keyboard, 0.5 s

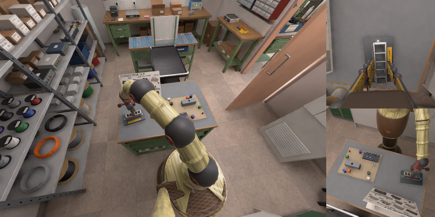R -286 928 531, 1 100 -1, 34 -1 -94, 38. Base. Camera 1027, 0 85 53, 100 -1 0

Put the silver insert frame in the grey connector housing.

> a11 f9 s1 x10
